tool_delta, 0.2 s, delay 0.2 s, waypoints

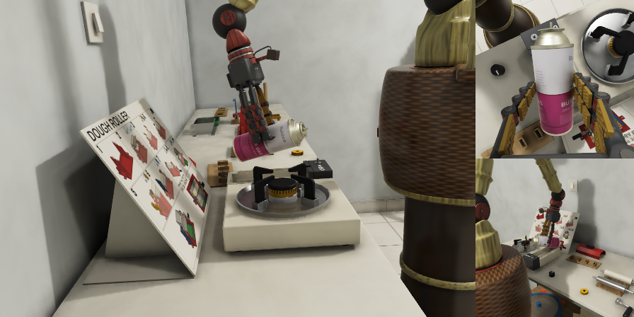R 56 205 968, 26 95 -17, -40 -5 -92, 66. Base. Camera 371, -2 27 96, 100 7 0

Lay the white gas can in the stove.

R504521512511481475491 B500500500
